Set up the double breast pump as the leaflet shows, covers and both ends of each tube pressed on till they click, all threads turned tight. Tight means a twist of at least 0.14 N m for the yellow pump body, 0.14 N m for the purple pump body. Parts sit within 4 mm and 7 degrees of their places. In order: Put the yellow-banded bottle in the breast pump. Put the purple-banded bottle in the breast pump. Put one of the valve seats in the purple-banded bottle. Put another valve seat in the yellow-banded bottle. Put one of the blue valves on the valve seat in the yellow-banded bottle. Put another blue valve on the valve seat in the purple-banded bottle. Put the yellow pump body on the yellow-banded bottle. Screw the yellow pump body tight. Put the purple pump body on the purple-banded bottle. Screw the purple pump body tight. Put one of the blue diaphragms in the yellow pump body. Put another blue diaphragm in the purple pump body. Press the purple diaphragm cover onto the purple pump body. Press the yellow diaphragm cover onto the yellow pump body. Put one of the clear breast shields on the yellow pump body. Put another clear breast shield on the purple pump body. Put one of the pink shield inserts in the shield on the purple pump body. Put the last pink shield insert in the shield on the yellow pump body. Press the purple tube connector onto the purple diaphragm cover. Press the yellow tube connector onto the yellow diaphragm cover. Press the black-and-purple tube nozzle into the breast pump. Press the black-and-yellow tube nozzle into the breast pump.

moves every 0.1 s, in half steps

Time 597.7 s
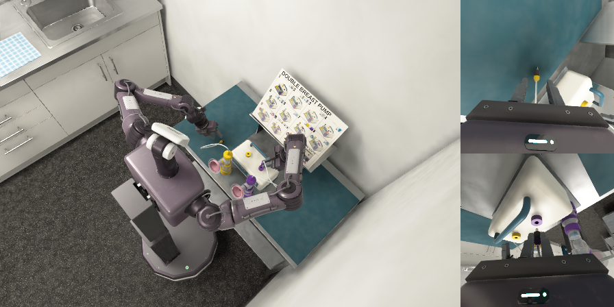C564 R563852405443582503495500400013e570769337 L506876455556582492581443490039e394801469

hold
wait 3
R497504497499500503500 L510514498
R496512495 L519530499502498499500
R499516496 L520532496
R499514498 L518528495
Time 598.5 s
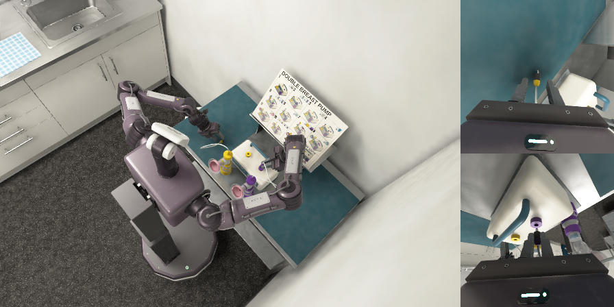C564 R563854405442582502495499400013e570771338 L509881455557582493581443490039e397805470

R497514497 L515522494
R497514497 L511518496
R499516496
R499522496499500498500
R497530497499500498500
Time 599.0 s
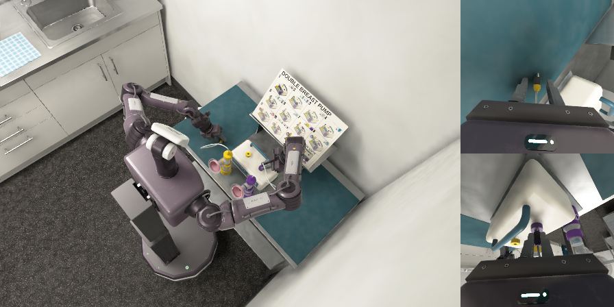C564 R563858405442582503495499400013e571773338 L512885454557582493581443490039e400808470

R497536497499500496500
R497538497498500494500 L502502499
R499538496
R499538496498500494500
hold
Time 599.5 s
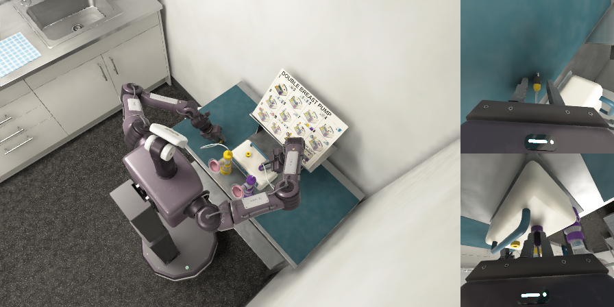C564 R563859405442582503495500400013e570774340 L512885454557582493581443490039e401808470

R496526495
R496514495499500496500
R496504495497500499500e498494501
R495496498498500501500
R495494498
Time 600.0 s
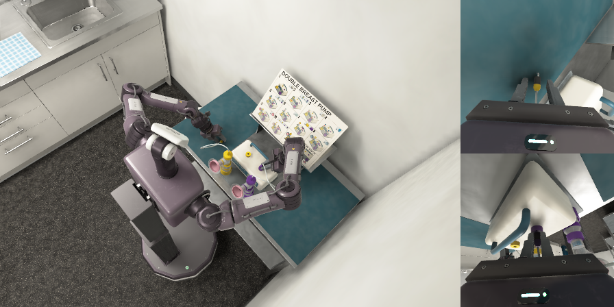C564 R563859405443582502495499400013e570773339 L512885454556582492582443490039e400808470

hold
hold
R495494498501500502516 L500500500501500497468
hold
hold
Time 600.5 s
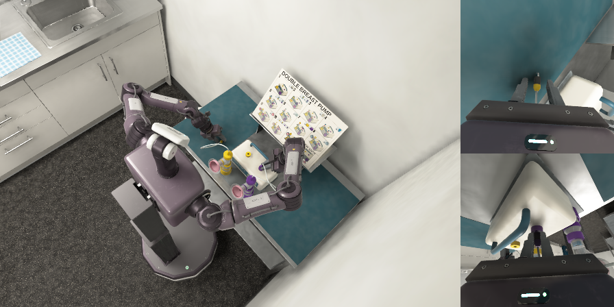C564 R563859405443582503494499400013e571773338 L512885454556582492582443490039e400808470

hold
hold
hold
hold
R499498496
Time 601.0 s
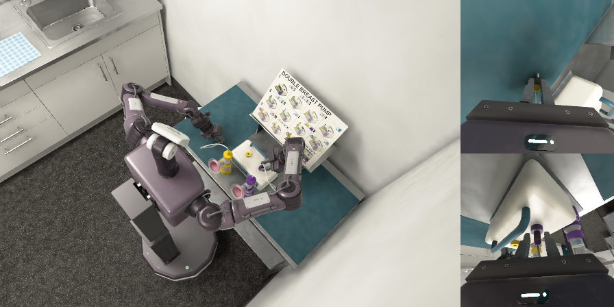C564 R563859405442582503495499400029e571773338 L512885454557582493581443490013e400808470

R507486495 L493484498498500501500
R522464496 L484458498494498502500
R532448498505504496500 L488438492484494504500
R534444500515510490500 L505430481474490506500
R532442498522516485500 L523428470469488510500
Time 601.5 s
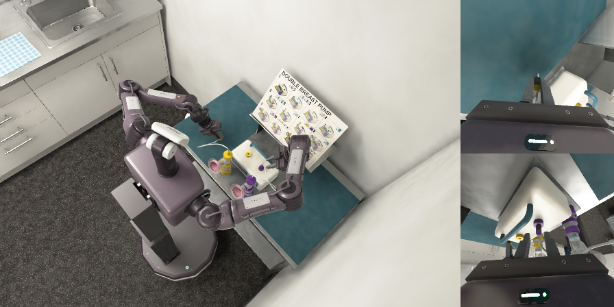C564 R569849405445583509491505401029e571768333 L511873453556582486583444501013e399804471

R529440497524518484500 L535430463466490511500
R522436496524518484500 L541434463466490513500
R514434497526518484500 L542438464466488513500e568498514
R509432496526518484500 L543440462467488515500
R505432496524518484500 L546446458470488516500
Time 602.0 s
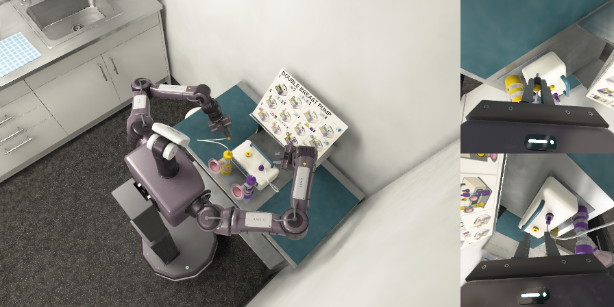C564 R575833405461585535478528407029e571767308 L521857444549581467587457524013e415804474

R502432495524516484500 L552454456470488516500
R500432494524516484500 L555464455470488516500
R500430494524518484500e481506441 L558474452470490518500
R502432493523518487500e479502446 L561488448471490520500
R502438493521514488500e483508455 L557502452473490519500e580494486
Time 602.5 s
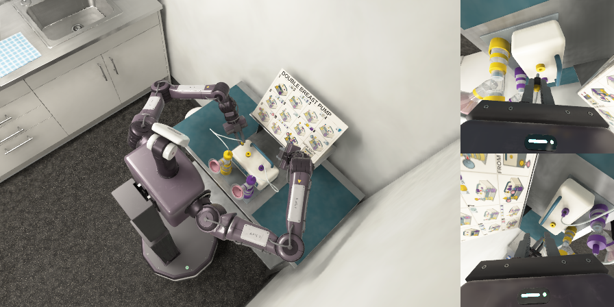C564 R576812403484578561468554422029e566769289 L538847430539575447589485544013e438805473

R504448494519512488500 L547516460477490518500e561492485
R503464497512508491500 L531516475483492511500
R499484498505504496500 L513512489490498506500
L500506500
hold
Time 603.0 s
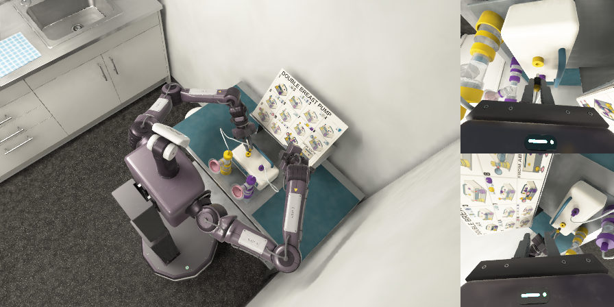C564 R577805402493572569467563430029e564771283 L546850424534571438587501549013e448805470

R496498500 L496500500500498500500
R496498500
hold
hold
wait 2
R496498501
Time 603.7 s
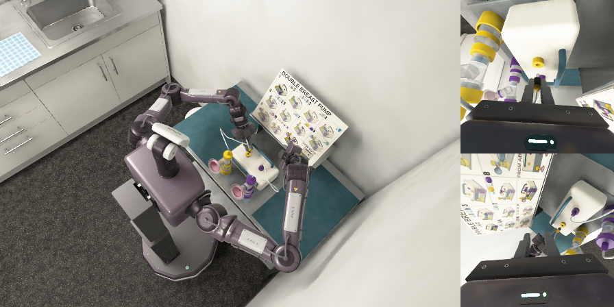C564 R577805402493572569467563430029e564771283 L546850424535571438587501550013e448805470

R494498502 L494498502
hold
hold
hold
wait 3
L496510500
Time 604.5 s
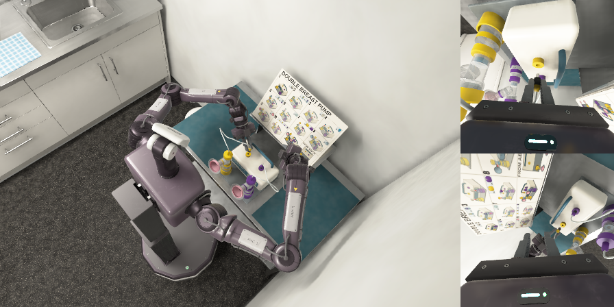C564 R577805403493572569467563430029e564771283 L546851424535571438587501550013e447805471

L496520500
L496520500
L496516500
L496514500
L497514499
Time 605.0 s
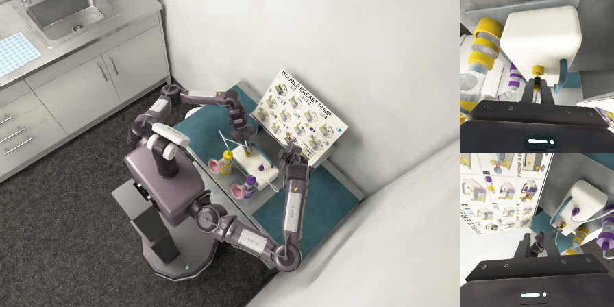C564 R577805403493572569467563430029e564771283 L546856424535571438587501550013e447807470

L498516501
L496522501
L496532501503500503500
L496538500506500504500
L496544500507500506500
